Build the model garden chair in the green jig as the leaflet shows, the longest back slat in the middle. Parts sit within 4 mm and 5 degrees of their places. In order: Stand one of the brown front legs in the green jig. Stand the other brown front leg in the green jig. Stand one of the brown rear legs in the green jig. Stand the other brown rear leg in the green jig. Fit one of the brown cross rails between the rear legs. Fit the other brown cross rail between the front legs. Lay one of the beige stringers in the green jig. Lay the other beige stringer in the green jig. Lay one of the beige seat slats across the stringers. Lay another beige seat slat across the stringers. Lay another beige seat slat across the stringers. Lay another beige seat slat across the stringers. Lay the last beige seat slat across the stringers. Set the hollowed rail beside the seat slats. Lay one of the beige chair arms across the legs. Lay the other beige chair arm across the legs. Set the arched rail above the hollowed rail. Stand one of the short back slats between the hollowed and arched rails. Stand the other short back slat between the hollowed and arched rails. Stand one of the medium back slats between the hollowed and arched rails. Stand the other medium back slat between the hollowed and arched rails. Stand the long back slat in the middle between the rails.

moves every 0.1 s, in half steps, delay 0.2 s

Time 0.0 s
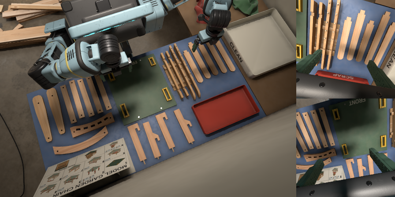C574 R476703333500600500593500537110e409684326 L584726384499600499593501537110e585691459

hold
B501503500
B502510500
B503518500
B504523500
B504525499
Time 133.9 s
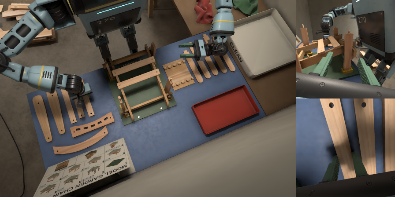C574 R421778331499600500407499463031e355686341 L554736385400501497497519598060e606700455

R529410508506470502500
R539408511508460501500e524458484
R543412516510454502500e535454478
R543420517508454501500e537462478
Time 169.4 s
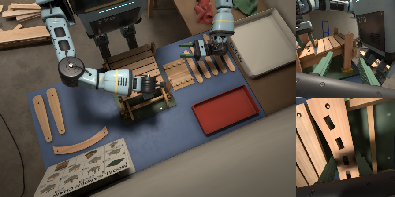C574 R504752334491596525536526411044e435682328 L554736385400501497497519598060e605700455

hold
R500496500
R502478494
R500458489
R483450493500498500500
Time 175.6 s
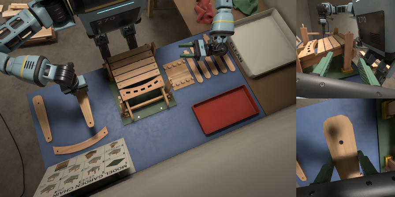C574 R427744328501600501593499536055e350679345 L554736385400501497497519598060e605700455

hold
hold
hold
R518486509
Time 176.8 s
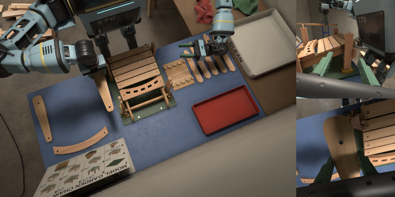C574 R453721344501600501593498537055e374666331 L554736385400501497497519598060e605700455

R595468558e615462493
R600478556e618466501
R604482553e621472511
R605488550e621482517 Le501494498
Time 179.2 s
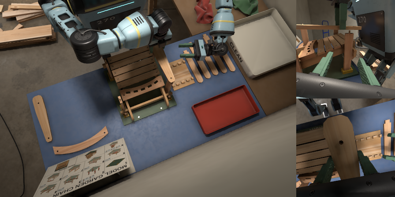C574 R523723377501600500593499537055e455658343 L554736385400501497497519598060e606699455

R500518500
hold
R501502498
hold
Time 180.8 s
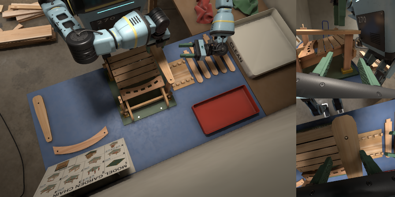C574 R519719375501600500593499536068e452656341 L555736385400501497497519598060e606699455

R406514444504542495500e391496455
R405520442505552493500e385504459
R405528442506558496500e381510468
R405532442508562497500e382514477
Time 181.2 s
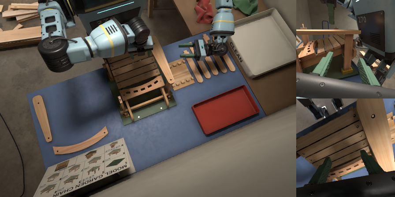C574 R500720363505600502599495511070e432654332 L554736385400501497497519598060e606699455

R406536440508562497500e381520486
R408536439507562499500
R410540439509562499500
R412544440508562501500
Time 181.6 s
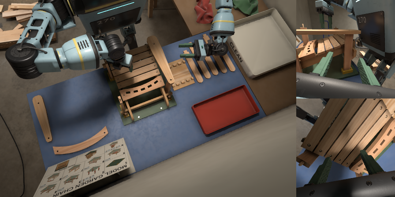C574 R479727351510599504593492464070e404657327 L555736385400501497497519598060e606700455

R412546440508562501500e399532519
R411548442508562501500e407530527
R411548442507562503500
R413550443507562505500
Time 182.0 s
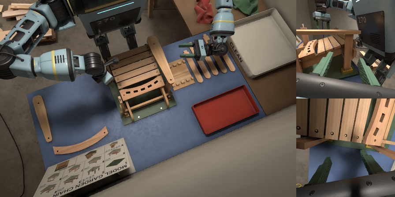C574 R461736339512599506570496429070e380665329 L555736385400501497497519598060e606699455

R413550443507562505500
R411550442507562505500
R409552443504562506500e444526537
R410550446504562506500e453520535
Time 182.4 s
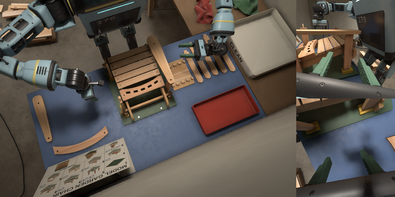C574 R439748325512599506523503403070e362673337 L555736385400501497497519598060e606699455

R407550449504562506500e455520536
R403548452503562508500e460524535
R400544455503562508500e467518532
R397542460503562508500
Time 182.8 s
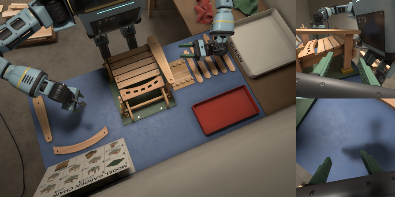C574 R421758315511599505481507402070e350678345 L554736385400501497497519598060e606700455

R394538467501562509500
R391530477498562510500
R385520490498560510500
R383510502497554507500
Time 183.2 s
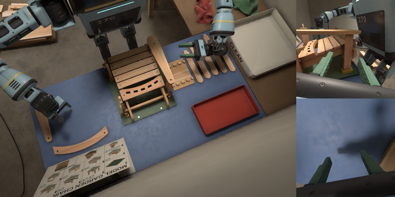C574 R394769306505600503433506426070e342682353 L554736385400501497497519598060e606699455

R385502516498540506500
R396496527498528506500
R420498528498516504500
R444504525499508502500
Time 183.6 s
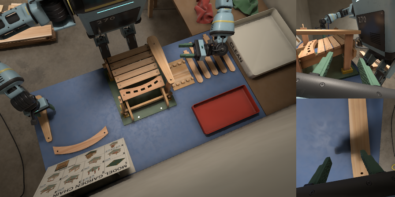C574 R369770308501600500410501455070e333685367 L554736385400501497497519598060e606699455

R473506513
R494502504
hold
R500500500
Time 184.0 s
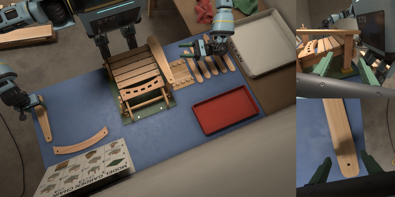C574 R359771312500600499408499461070e329687377 L554736385400501497497519598060e606699455

R500502500
R500514500
R500526500502500501500
R498530499
R499528497
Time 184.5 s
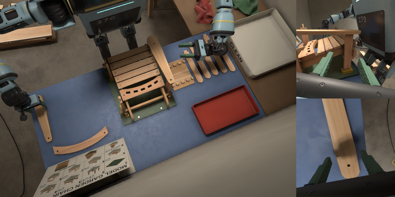C574 R359773313499600500408499461070e329687376 L554736385400501497497519598060e606699455

R500526500
R502522501
R500514500
R500504500500500500460
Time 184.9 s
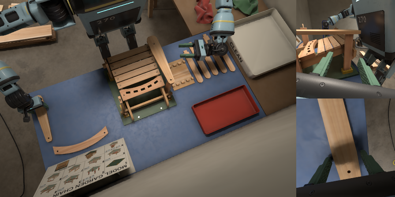C574 R359779312499600500408499461070e330687373 L554736385400501497497519598060e606699455

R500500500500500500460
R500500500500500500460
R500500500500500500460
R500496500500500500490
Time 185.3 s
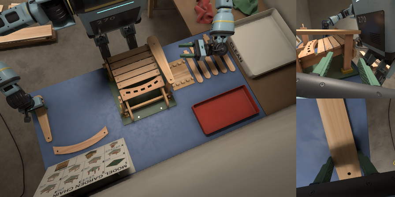C574 R359780312499600500408499461056e330687372 L554736385400501497497519598060e606699455

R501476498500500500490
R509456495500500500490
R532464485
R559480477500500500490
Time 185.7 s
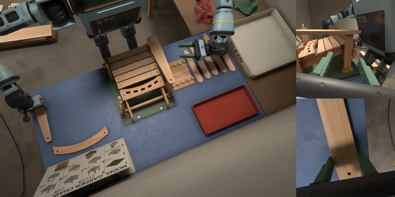C574 R359776312499600500408499461055e330687373 L554736385400501497497519598060e606699455

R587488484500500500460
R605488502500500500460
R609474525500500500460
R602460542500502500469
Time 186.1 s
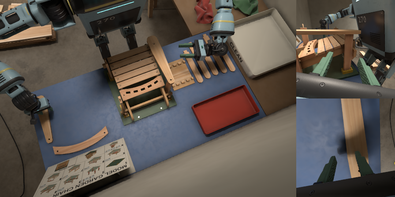C574 R374772309499600500408499461038e333686367 L554736385400501497497519598060e606699455

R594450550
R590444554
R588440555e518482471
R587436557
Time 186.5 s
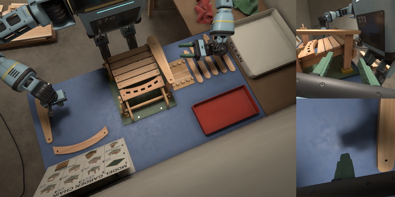C574 R397762317499600499408499462000e337685360 L554736385400501497497519598060e606699455

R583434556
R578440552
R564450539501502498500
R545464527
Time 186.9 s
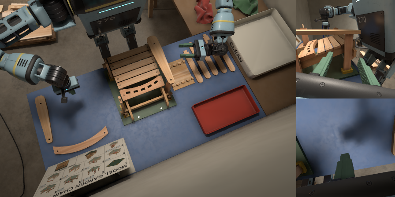C574 R416748329499600499408499462000e342680353 L555736385400501497497519598060e606699455

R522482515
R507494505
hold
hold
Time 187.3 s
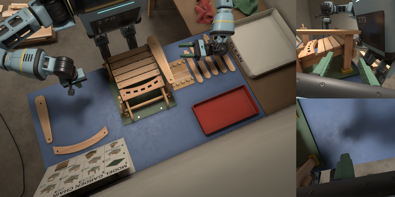C574 R424742335500600499407500463000e348677347 L555736385400501497497519598060e606699455

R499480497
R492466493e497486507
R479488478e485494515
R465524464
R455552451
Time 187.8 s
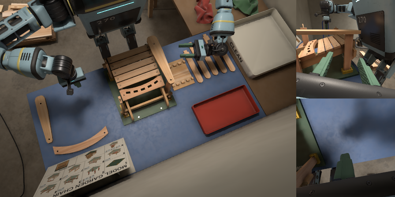C574 R423738334500600500407500462000e348675347 L555736385400501497497519598060e606699455

R447568444500500500540
R444572440500500500540
R441570439499500502540
R434566438503498503540
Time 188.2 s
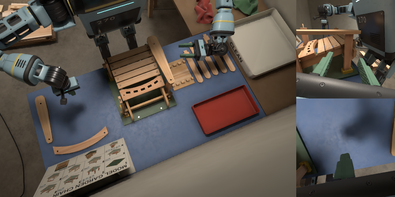C574 R414747324500600500407500463005e343680352 L554736385400501497497519598060e606699455

R429560441507498505536
R422554448511500511500e508504490
R413548458513500512500e508502490
R406534472508500507500e491504511
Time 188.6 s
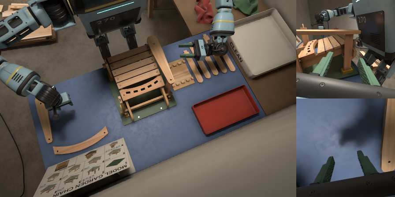C574 R399762311498600503408499462062e342683353 L554736385400501497497519598060e606699455

R397520492499502502500
R400504513490504494500
R411496528485506489500
R431500530487504490500
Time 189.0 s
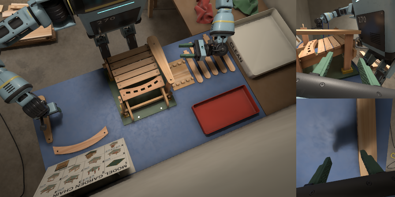C574 R378770305493599509408497462070e340684356 L555736384400501497497519598060e606699455

R455506525492502494500
R479506513
R497502503498500499500
R500502500
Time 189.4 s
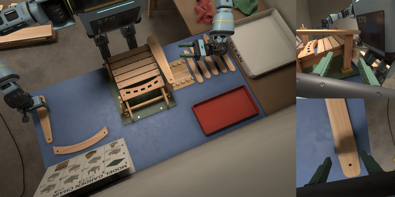C574 R362770311499600500406499465070e330686374 L554736385400501497497519598060e606699455

hold
R500502500
R500514500
R498526499
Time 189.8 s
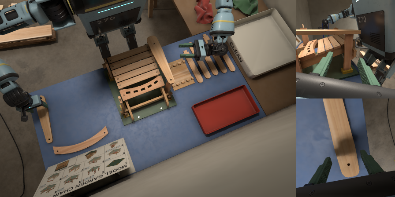C574 R362771312500600499406500465070e329686375 L555736385400501497497519598060e606699455

R498530499500502500500
R500528500
R500526500
R500522500
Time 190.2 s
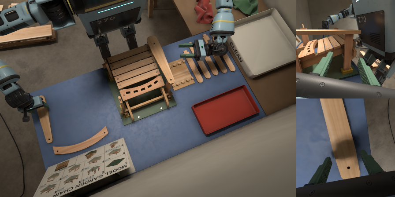C574 R361775312500600500406500466070e330686373 L554736385400501497497519598060e606699455

R500514500
R500506500500500500460
R500500500500500500460
R500500500500500500460
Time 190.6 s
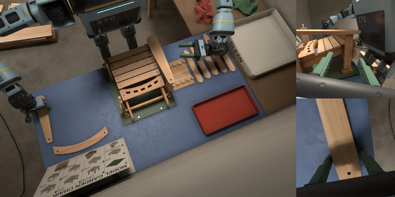C574 R361780312500600500406499466070e331686371 L554736385400501497497519598060e606699455

R500500500500500500460
R500496500500500500490
R501478498500500500490
R508456497500500500490
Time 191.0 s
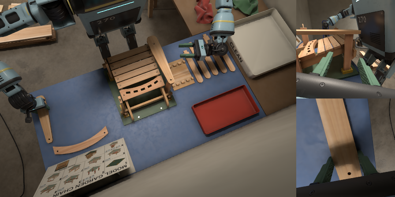C574 R362780312500600500406500466055e331686371 L554736385400501497497519598060e606699455

R533452492
R561458488
R589466489
R605474498500498500500
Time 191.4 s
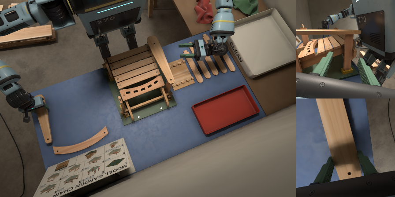C574 R365773311500600500406500466055e331686372 L554736385400501497497519598060e606699455

R607474518
R603466538
R592456555e515486474
R584450563
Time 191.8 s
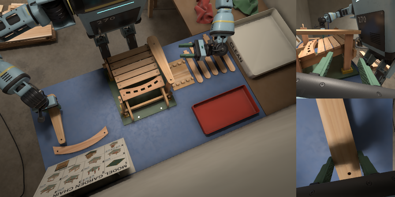C574 R386766311499600500406499465055e336685362 L555736385400501497497519598060e606699455

R577444566500498500500
R574442567
R574440561
R572442556503498499500
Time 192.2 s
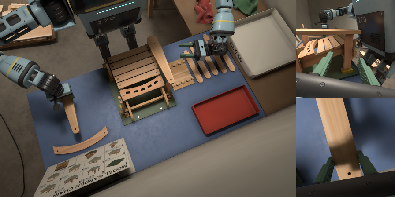C574 R403757322499600499406499465055e339682357 L554736385400501497497519598060e606699455

R559452541
R541466527e527476472
R520482515
R507494505
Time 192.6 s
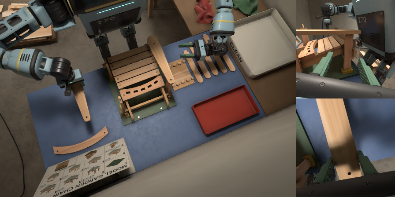C574 R421743335499600500407499464055e346678349 L555736385400501497497519598060e606699455

hold
hold
hold
hold
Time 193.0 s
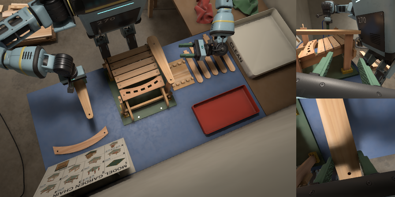C574 R423740337500600500407500464055e348676347 L554736385400501497497519598060e606700455

R518486509
R539468520498500499500
R561450530
R576440536
R582436538
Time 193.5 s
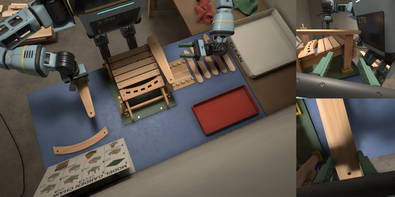C574 R428737339500600499407500464055e351674344 L554736385400501497497519598060e606700455

R585436539502498501500e598440460
R588440538e602438468
R586450533e596450477
R567476525e580470485
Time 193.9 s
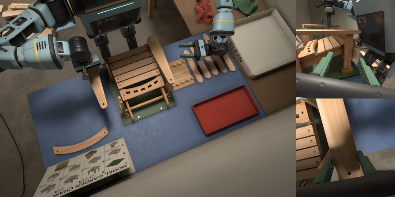C574 R445723347500600499407499463055e370662334 L554736385400501497497519598060e606700455

R547500517
R523506507
R506504502
hold
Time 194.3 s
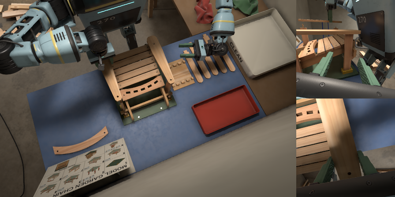C574 R460717353499600500407499463055e388655330 L555736385400501497497519598060e606699455

hold
R501506498
R500512496
R499518497
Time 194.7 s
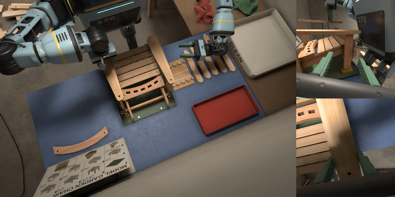C574 R462718353500600500407500463055e389655329 L554736385400501497497519598060e606699455

R500518500
R499516502
R498516504
R498516504
